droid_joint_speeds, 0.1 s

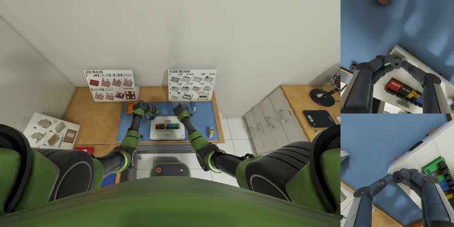R joints -22 9 71 -36 -59 -114, 538 -100 97, -2 0 -100, -86 52 1, 14, tips 0 -17 144, 12 14 145, -12 15 146. L joints -2 8 72 37 -62 111, 535 145 97, -2 1 -100, 51 -86 -2, 14, tips 0 17 144, 12 -15 145, -12 -14 145. Torso joints 841. Base. Head 0 63. Camera 98 0 1027, 45 0 -89, 0 -100 0

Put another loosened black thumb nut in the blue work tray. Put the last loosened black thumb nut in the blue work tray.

[0.11, -0.08, 0.15, 0.65, 0.27, -1.17, 1.00, 0.000, 0.000, 0.000, 0.000, 0.000, 0.000, 0.000, 0.000, 0.000, -0.14, -0.13, 0.20, -0.64, 0.39, 1.12, 1.00, 0.000, 0.000, 0.000, 0.000, 0.000, 0.000, 0.000, 0.000, 0.000, 0.000, 0.000, 0.000, 0.00, 0.00, 0.00]
